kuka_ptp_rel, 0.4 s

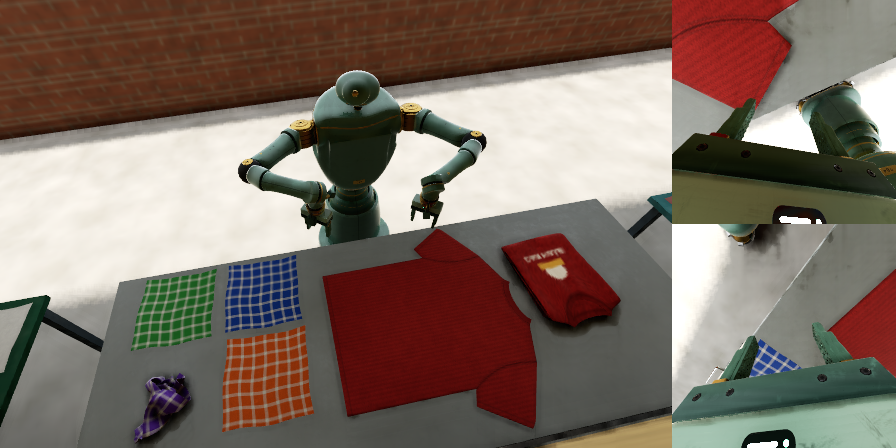R joints 111 51 -89 104 -124 117 -126, 514 -253 944, 0 -1 -100, 64 77 -1, 76. L joints 109 37 -96 98 128 -105 53, 536 172 900, 0 0 -100, -65 -76 0, 76. Torso joints 219. Base. Camera 1296 -301 1955, -61 9 -78, 20 98 -4

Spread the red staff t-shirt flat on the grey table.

R: PTP_REL {A1 -4.30, A2 -4.97, A3 0.15, A4 -11.32, A5 -2.16, A6 -3.12, A7 8.89}
R: GRIP(66.0)
L: PTP_REL {A1 -3.99, A2 2.60, A3 2.71, A4 -0.71, A5 -2.85, A6 -1.28, A7 -16.35}
L: GRIP(66.0)
